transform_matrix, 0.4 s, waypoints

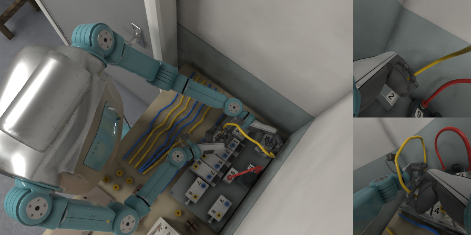R 496 192 107, 15 94 -30, 99 -16 0, 0, tips 17 40 106, 19 55 108, 6 45 63. L 684 142 107, 44 -85 -30, -89 -46 0, 0, tips 17 -38 106, 19 -55 108, 7 -45 62. Base. Camera 432 -150 1406, -9 24 -97, 96 29 -1
right matrix: 0.047 0.987 0.153 0.496 0.296 -0.160 0.942 0.192 0.954 0.001 -0.300 0.107; gripper: 0.000; thumb: 0.017 0.040 0.106; index: 0.019 0.055 0.108; middle: 0.006 0.045 0.063
left matrix: 0.135 -0.886 0.444 0.684 -0.266 -0.464 -0.845 0.142 0.954 -0.004 -0.298 0.107; gripper: 0.000; thumb: 0.017 -0.038 0.106; index: 0.019 -0.055 0.108; middle: 0.007 -0.045 0.062
base: 0.000 0.000 0.000

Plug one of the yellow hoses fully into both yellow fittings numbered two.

right matrix: 0.047 0.987 0.154 0.495 0.302 -0.161 0.940 0.193 0.952 0.002 -0.305 0.097; thumb: 0.022 0.065 0.084; index: 0.026 0.028 0.084
left matrix: 0.134 -0.886 0.445 0.685 -0.266 -0.464 -0.845 0.143 0.954 -0.005 -0.298 0.096; thumb: 0.023 -0.066 0.084; index: 0.025 -0.028 0.085
